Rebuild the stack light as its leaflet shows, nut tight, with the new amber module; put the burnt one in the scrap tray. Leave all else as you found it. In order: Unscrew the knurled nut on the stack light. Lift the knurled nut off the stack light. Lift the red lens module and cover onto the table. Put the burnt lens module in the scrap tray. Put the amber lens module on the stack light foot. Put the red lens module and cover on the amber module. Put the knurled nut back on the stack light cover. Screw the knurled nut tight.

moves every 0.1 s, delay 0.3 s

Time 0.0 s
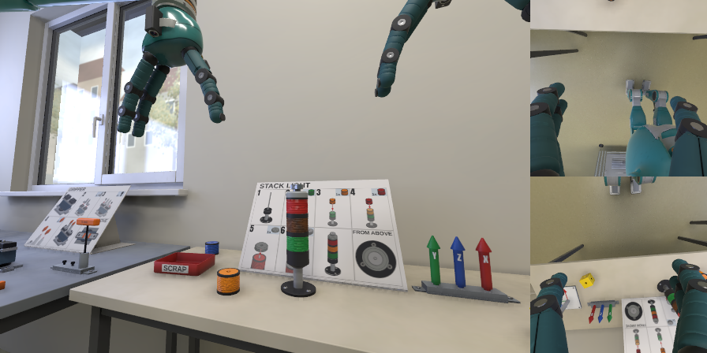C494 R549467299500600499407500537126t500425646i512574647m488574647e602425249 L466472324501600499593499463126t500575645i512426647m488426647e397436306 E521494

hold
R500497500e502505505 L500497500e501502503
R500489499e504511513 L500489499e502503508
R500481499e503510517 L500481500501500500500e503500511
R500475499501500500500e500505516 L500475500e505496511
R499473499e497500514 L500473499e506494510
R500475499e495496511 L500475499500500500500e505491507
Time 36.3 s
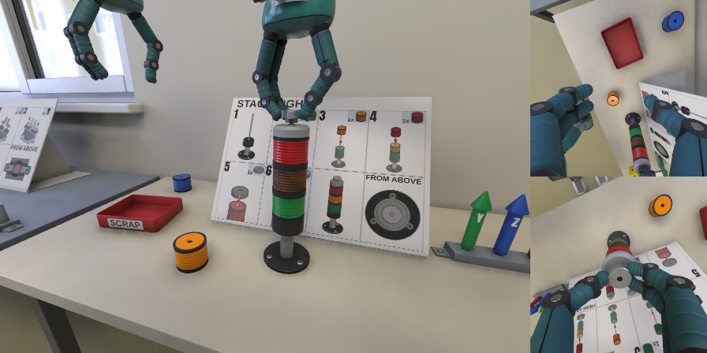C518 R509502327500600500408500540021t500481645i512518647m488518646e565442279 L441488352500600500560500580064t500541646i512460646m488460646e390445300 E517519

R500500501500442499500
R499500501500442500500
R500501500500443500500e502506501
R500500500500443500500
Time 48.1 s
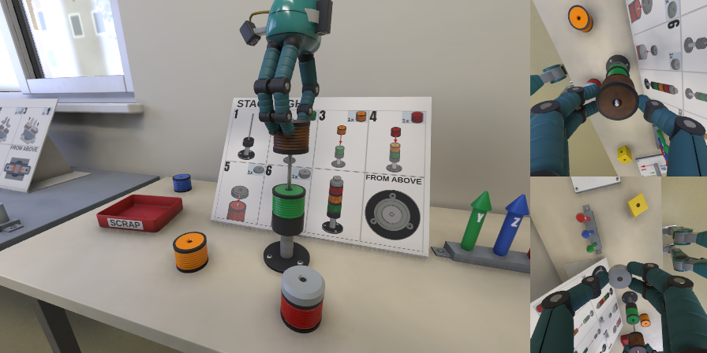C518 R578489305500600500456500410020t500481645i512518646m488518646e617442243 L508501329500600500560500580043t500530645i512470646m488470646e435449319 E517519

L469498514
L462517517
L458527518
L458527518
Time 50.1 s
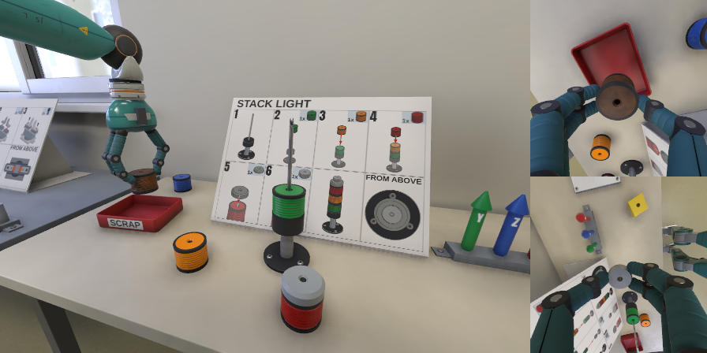C518 R578489305500600500456500410020t500481645i512518646m488518646e617442243 L430538365500600499559501581043t500530645i512470646m488470646e391463304 E517519

hold
hold
L497510499
L494520498e499503499
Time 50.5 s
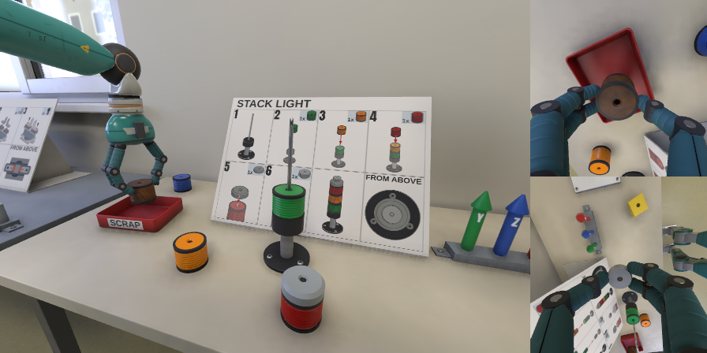C518 R578489305500600500456500410020t500481645i512518646m488518646e617442243 L430542365499600500559500581043t500530645i512470646m488470646e391465305 E517519

L496525499500500499500
L499521500t500488497i500510498m500510498
L500513499t500496499i500503499m500503499
L500504500t500501500i500499500m500499500
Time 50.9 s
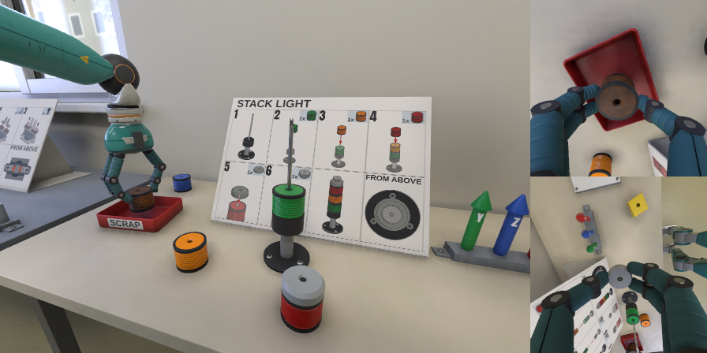C518 R578489305500600500456500410020t500481645i512518646m488518646e617442243 L428549365500600500559500581043t500530645i512470646m488470646e391467305 E517519

Lt500502500i500498500m500498500
Lt500503500i500497500m500497500
Lt500504500i500496500m500496500
Lt500506500i500495500m500495500
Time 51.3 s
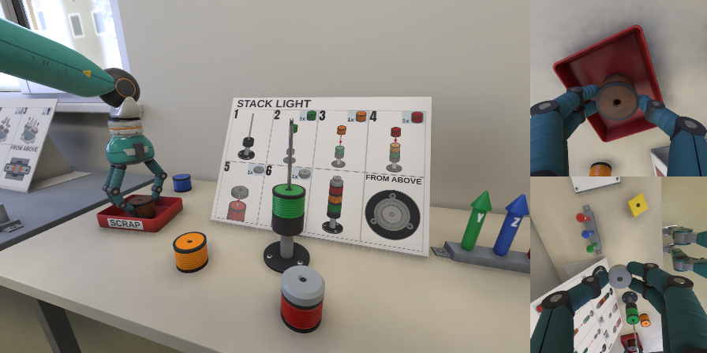C518 R578489305500600500456500410020t500481645i512518646m488518646e617442243 L428552364500600500559500581048t500532645i512468646m488468646e391468305 E517519

L500500500t500504500i500497500m500497500
hold
hold
hold
hold
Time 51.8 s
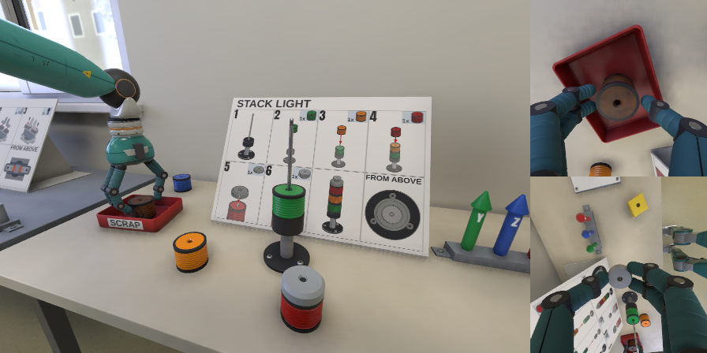C518 R578489305500600500456500410020t500481645i512518646m488518646e617442243 L428552364500600500559500581057t500538645i512464646m488463646e391468305 E517519

L500488500t500503500i500496500m500497500
L502476498
L511470490t500503500m500497500
L521471480
L530480472
L535491467
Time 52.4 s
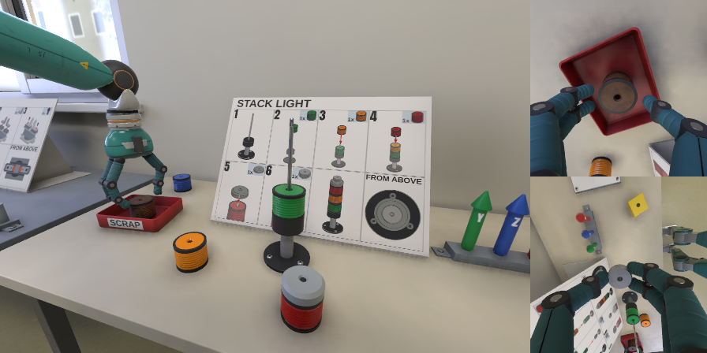C518 R578489305500600500456500410020t500481645i512518646m488518646e617442243 L429546364500600500559500581062t500540645i512461646m488461646e390464304 E517519

L538497465
L539497465
L539497465
Rt500512496m500490496 L538497465e514498510
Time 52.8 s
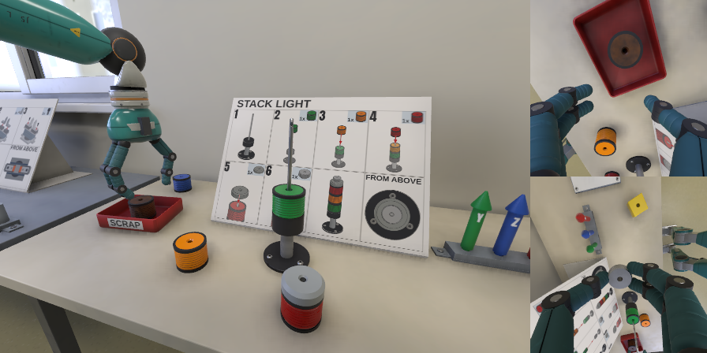C518 R578489305500600500456500410020t500481645i512518646m488518646e617442243 L443539351500600500559499581064t500541645i512460646m488460646e389461303 E517519

L537498466
L535500468
L523509478
L511516490
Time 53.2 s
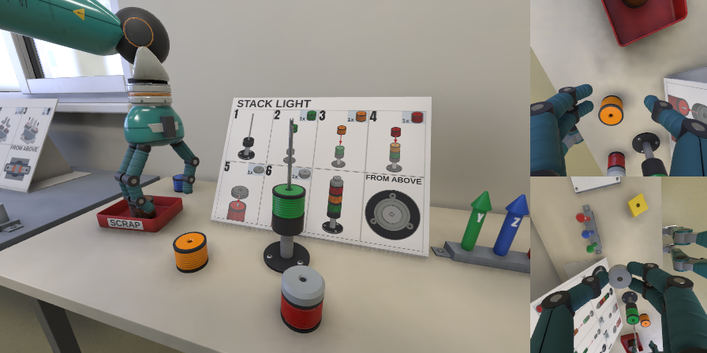C518 R577489305500600500456500410020t500481645i512518646m488518646e617442243 L460537335500600500559499581064t500541645i512460646m488460646e394461307 E517519

L503513496
hold
L500500500
hold
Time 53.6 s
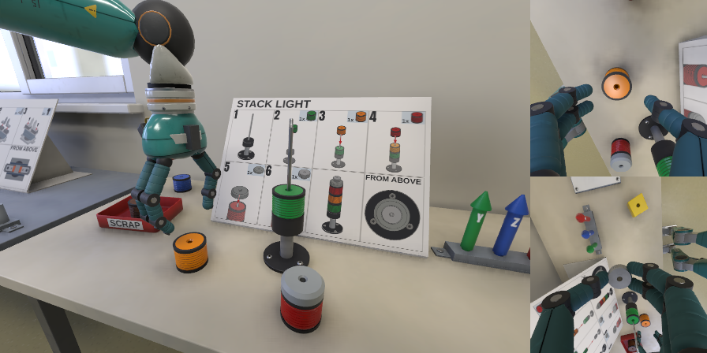C518 R578490305500600500456500410020t500480645i512518646m488518646e617442243 L468542327500600500559500581064t500541645i512460646m488460646e398465309 E517519

L500502500500500501500t500496500i500504500m500504500
L499512500i500503500m500503500
L499522500t500497500
L499526500t500495500i500505500m500505500
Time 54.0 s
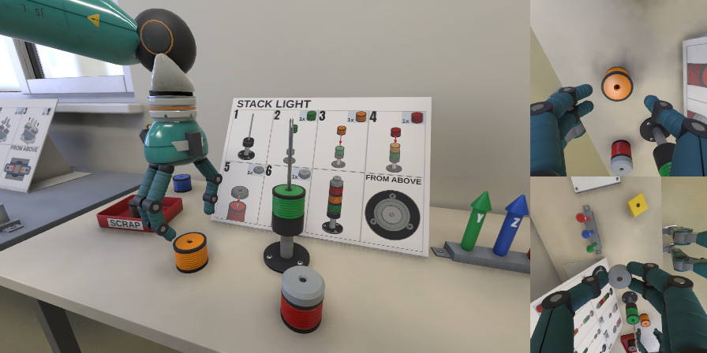C518 R577489305500600500456500410020t500480645i512518646m488518646e617442243 L468542327500600500559500581063t500540645i512461646m488461646e398465309 E517519

L500524500t500495500
L500515500t500495500i500505500m500505500
Lt500495500i500505500m500505500
Lt500495500i500505500m500505500
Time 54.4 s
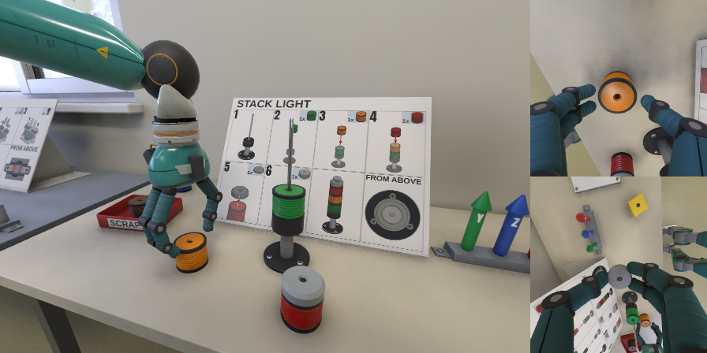C518 R578490305500600500456500410020t500480645i512518646m488518646e617442243 L468553327499600500559501581052t500535646i512466646m488466646e400470310 E517519

Lt500499500i500505500m500501500
Lt500495499i500503500m500503500
Lt500488497i500507499m500508499
L500498500t500483495i500511497m500512497
L500487500
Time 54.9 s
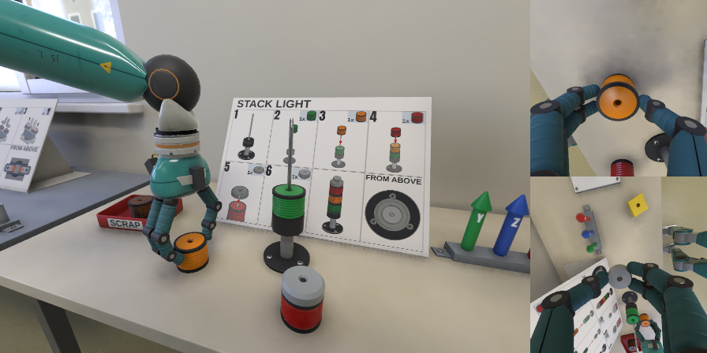C518 R578490305500600500456500410020t500480645i512518646m488518646e617442243 L468554327499600500559500581046t500532646i512469647m488469647e400471310 E517519

L502473500t500484496i500513497m500513497
L509460500
L517452501e509478505
L523450502e516478508
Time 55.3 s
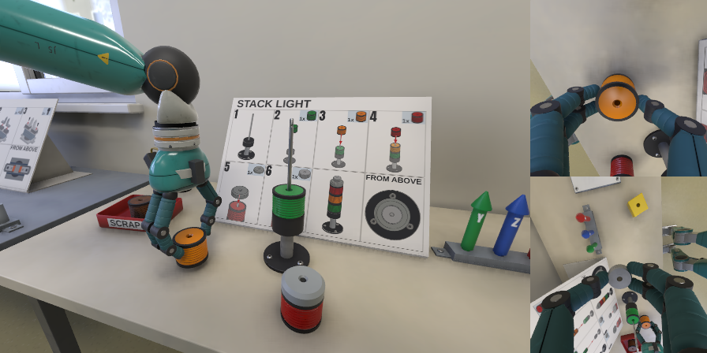C518 R578490305500600500456500410020t500480645i512518646m488518646e617442243 L468548327500600500559500581043t500530645i512470646m488470646e399468310 E517519

L527451502e522482510
L529452502e524482510
L530452502
L529452502
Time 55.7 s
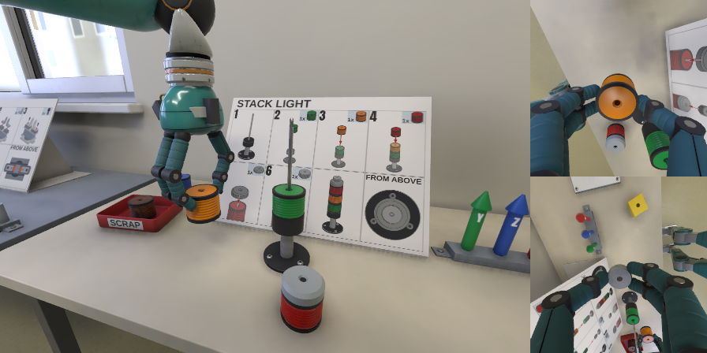C518 R578489305500600500456500410020t500480645i512518646m488518646e617442243 L478526327500600500559500581043t500530645i512470646m488470646e405459313 E517519

L529452502
L529452502
L531454502
L533463503
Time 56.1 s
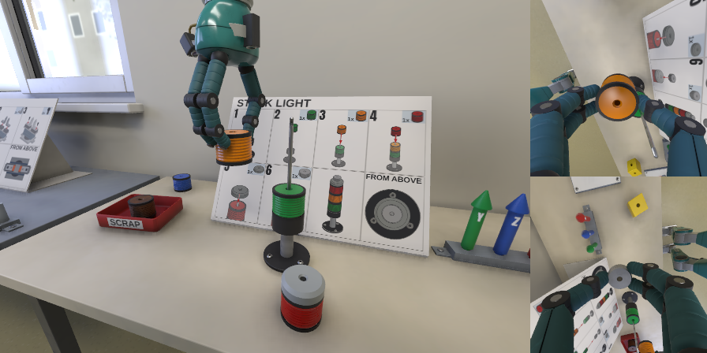C518 R578489305500600500456500410020t500480645i512518646m488518646e617442243 L491505328500600500559500581043t500530645i512470646m488470646e418451316 E517519

L534475503
L524497502
L511515501
L502515500
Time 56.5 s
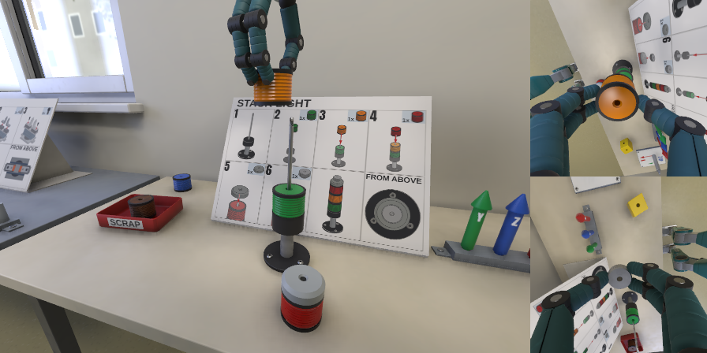C518 R578489305500600500456500410020t500480645i512518646m488518646e617442243 L505489329500600499559501581043t500530645i512470646m488470646e433444317 E517519

L500505500
hold
hold
hold
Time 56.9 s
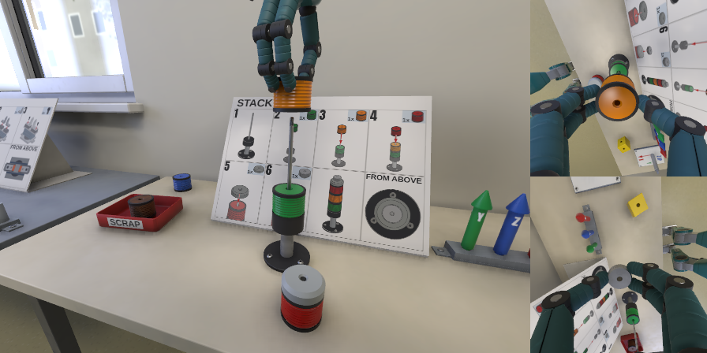C518 R578489305500600500456500410020t500480645i512518646m488518646e617442243 L508493329500600499559500581043t500530645i512470646m488470646e436446318 E517519

L500502500
L500504500
L501505500
L501505500
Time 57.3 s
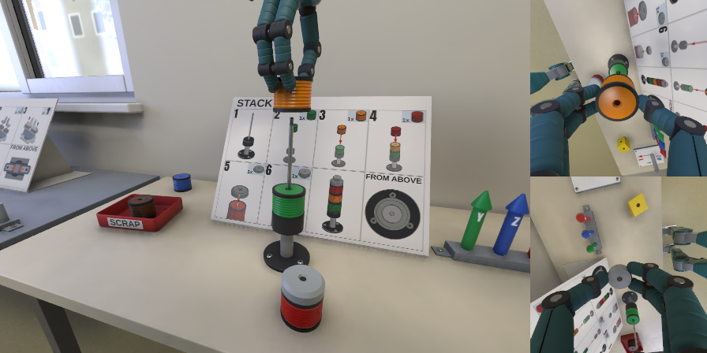C518 R578489305500600500456500410020t500480645i512518646m488518646e617442243 L508493329500600500559500581043t500530645i512470646m488470646e436446318 E517519

L500505500
L499506500
L500505500
hold
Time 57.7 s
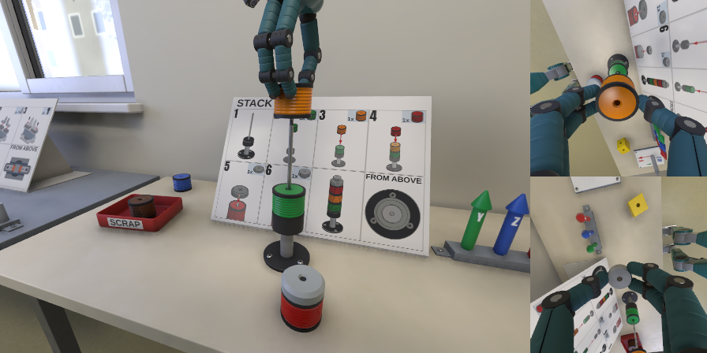C518 R578489305500600500456500410020t500480645i512518646m488518646e617442243 L508495329500600500559500581043t500530645i512470646m488470646e436447318 E517519

L500500500
Rm500491497
hold
L500503500
L500513500e498501500
L500522500e498507501
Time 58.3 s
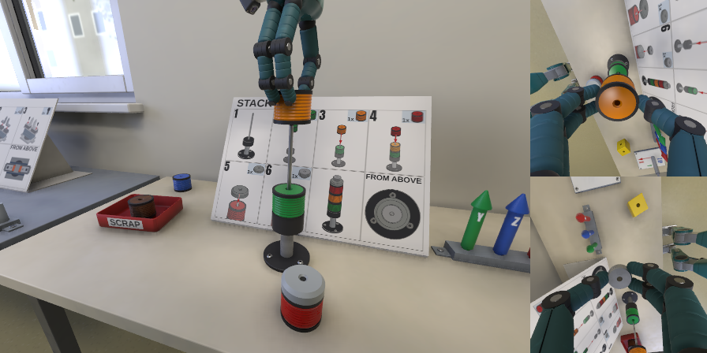C518 R578489305500600500456500410021t500480645i512518646m488518646e617442243 L508497329500600500559500581043t500530645i512470646m488470646e435448318 E517519

L500528500
L501532500
L500534500
L500531500
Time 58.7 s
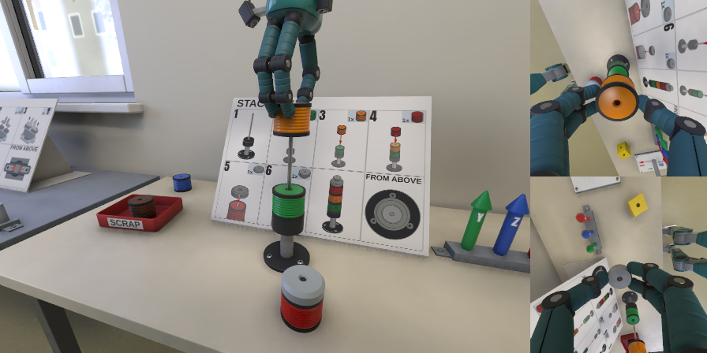C518 R577489305500600500456500410021t500480645i512518646m488518646e617442243 L508504329500600500559500581043t500530645i512470646m488470646e435452319 E517519

L500527500
L500520500t500490498i500508499m500508499
L501511500t500498500i500502500m500502500
Lt500501500i500499500m500499500
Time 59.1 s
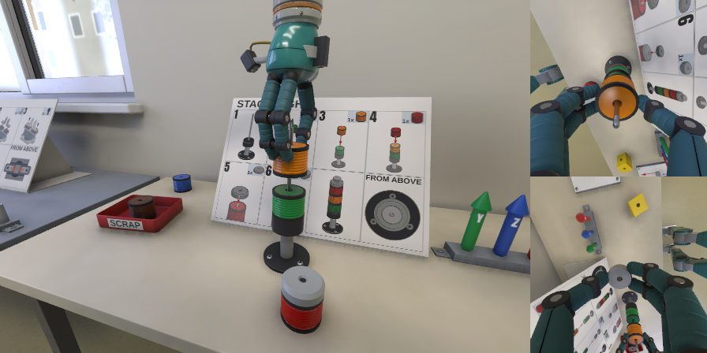C518 R577490305500600500456500410021t500480645i512518646m488518646e617442243 L508518329500600500559501581043t500530645i512470646m488470646e435459320 E517519

Lt500502500i500498500m500498500
Lt500503500i500497500m500497500
Lt500506500i500495500m500495500
Lt500508500i500492500m500493500
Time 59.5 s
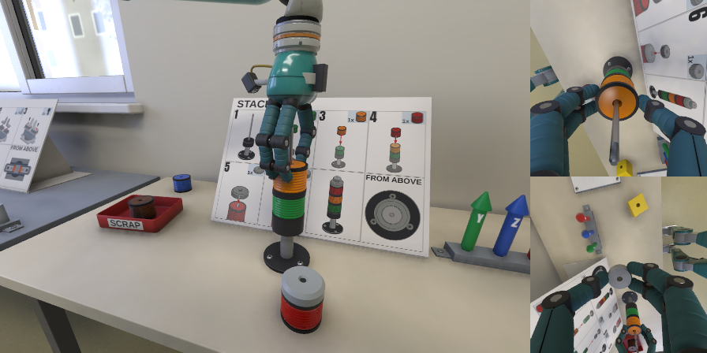C518 R577490305500600500456500410021t500480645i512518646m488518646e617442243 L508522329500600500559500581047t500532646i512468647m488468647e435460320 E517519

Lt500506500i500495500m500495500
hold
hold
hold
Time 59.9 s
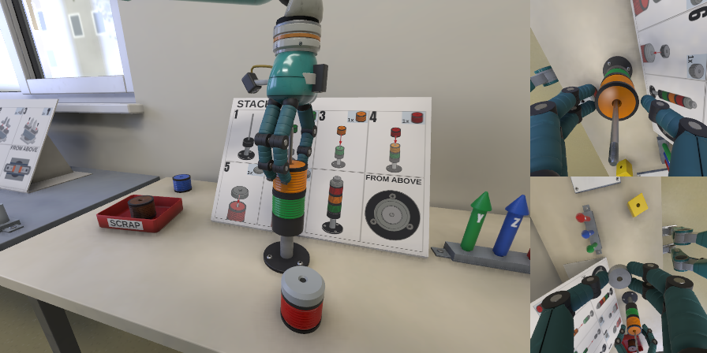C518 R578490305500600500456500410021t500480645i512518646m488518646e617442243 L508522329500600500559500581061t500539646i512461647m488462647e435460320 E517519

hold
L499489500t500501500i500499500m500499500
L499476500
L500463500
L501456498
L501459492
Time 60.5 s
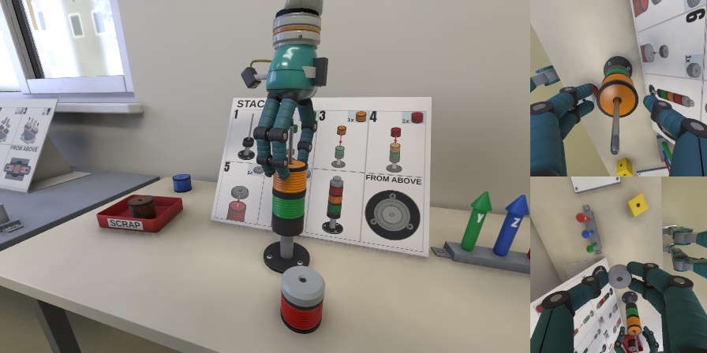C518 R578490305500600500456500410021t500480645i512518646m488518646e617442243 L508517329500600500559500581063t500540646i512460647m488461647e434458320 E517519

L502469484
L503495473
L504519465e502503501
L504533463
